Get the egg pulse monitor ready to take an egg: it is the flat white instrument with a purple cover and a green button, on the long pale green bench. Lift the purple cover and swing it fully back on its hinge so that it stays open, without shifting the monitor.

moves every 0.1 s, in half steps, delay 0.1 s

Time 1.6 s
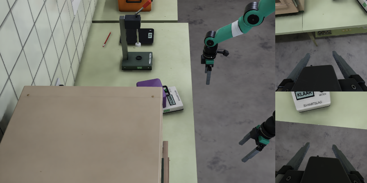C543 R575829620500600500507500600080e617725607 L596828497452588503507500600080e676740492

hold
R494504500501504504500
R481508501504508514495
R471516500506516523500
R465522498507524531496
R471526493504532535500
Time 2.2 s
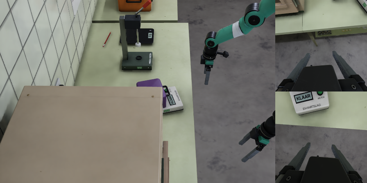C543 R573830620495600502510499599075e618726606 L596828497452588503507500600080e676740492

R479528487502536536495
R491526483499538533500
R502526478497540532495
R512522474493542529500
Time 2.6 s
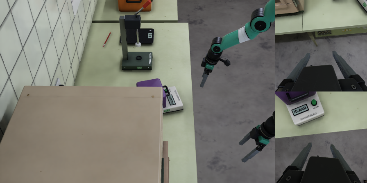C543 R569835618477597506529501596066e625732603 L596828497452588503507500600080e676740492

R521522473492542529496
R523516471488542528500
R527512472485540529495
R527506471483540528500
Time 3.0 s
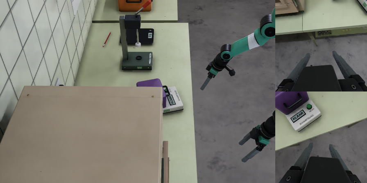C543 R572838614462592509552513585052e639738598 L596828497452588503507500600080e676740492

R529500471483538530496
R529494473481538530500
R530490476481536530495
R528484475478534531500
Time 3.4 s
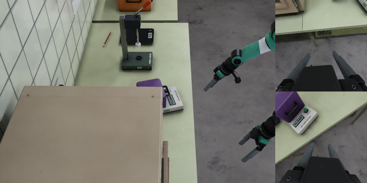C543 R576839610451587510564528572048e648741595 L596828497452588503507500600080e676740492

R528480475476534531496
R530474476476532532500
R530468476474532532496
R532462476474530532500
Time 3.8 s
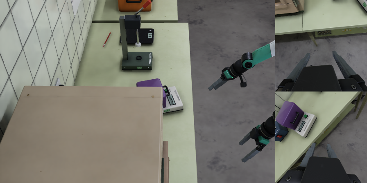C543 R581836606439579510570547553039e660743593 L596828497452588503507500600080e676740492

R532458476471528533495
R534452477469526533500
R534448477469524533500
R533450481471522529500
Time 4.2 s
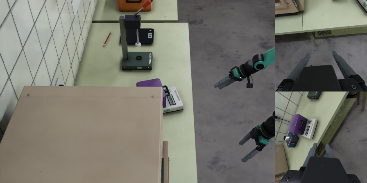C543 R586829603428568509567566533030e672742591 L596828497452588503507500600080e676740492

R528454483474518526500
R518466489482512518500
R511480493488506511497
R503492497496502505497
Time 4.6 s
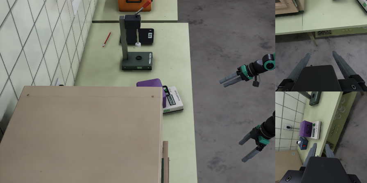C543 R591822600420559508560579515030e682740591 L596828497452588503507500600080e676740492

R501500498499500502497
hold
hold
R500500500
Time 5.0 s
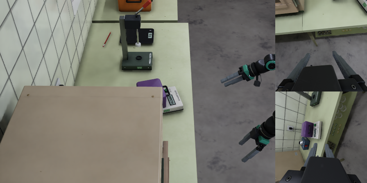C543 R592821599418557508558581513027e683740591 L596828497452588503507500600080e676740492

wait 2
B501500500
B508499500
B520499500
B535498500
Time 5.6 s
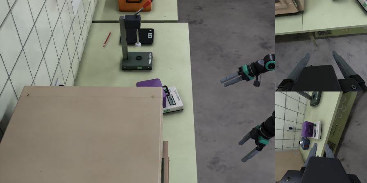C543 R590821600419557508558580513027e682740591 L594829497452588503507500600080e675740492

B548497500
B558495500
B565495500
B568495499
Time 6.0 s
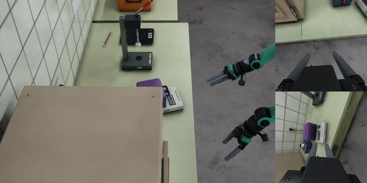C543 R571821602418557508558581513027e665740593 L575828500452587503507500600080e658740494

B568495499
B564495500
B557496500
B547497500
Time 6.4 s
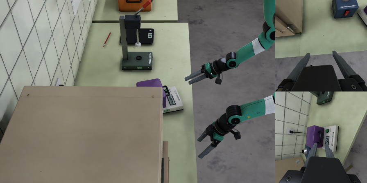C543 R541821607418557508558581513027e633740598 L545828504452587503507500600080e626740499

B535498500
B521498500
hold
hold
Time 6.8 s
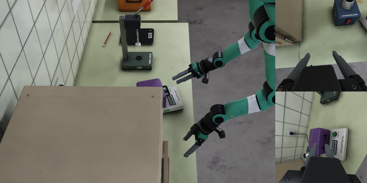C543 R531821608418557508558581513027e623740599 L535828506452588503507500600080e616740500

hold
hold
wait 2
R500508500e500508500 L500508500e500508500
R500524500e500524500 L500524500e500524500
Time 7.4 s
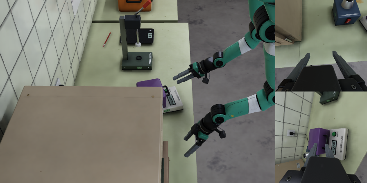C543 R532821608419557508558580513027e623740599 L536828506452588503507500600080e616740500

R500542500e500542500 L500542500e500542500
R500552500e500554500 L500552500e500554500
R500550500e502552501 L500550500e502552501
R500538500e502538501 L500536500e502540501
